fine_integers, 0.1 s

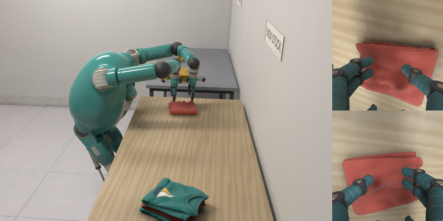R 387 161 97, -5 18 -98, -26 95 18, 48, tips 0 -33 145, 12 32 147, -12 32 147. L 498 200 99, -6 19 -98, 28 -94 -20, 48, tips 0 33 146, 12 -32 147, -12 -32 147. Base. Camera 863 -2032 945, -22 90 -39, 97 24 1
38669,16140,9706,4170,-30717,-2855,4820,0,-3334,14533,1152,3166,14666,-1151,3225,14658,49794,20027,9920,-29151,-4202,433,4839,0,3329,14560,1151,-3212,14663,-1152,-3228,14666,0,0,0

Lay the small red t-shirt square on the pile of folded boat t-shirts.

39372,13732,9105,4166,-30718,-2720,4832,0,-3348,14539,1152,3188,14672,-1151,3215,14664,50404,17717,9318,-29276,-4200,356,4860,0,3339,14556,1152,-3231,14660,-1152,-3233,14673,4,-2,0
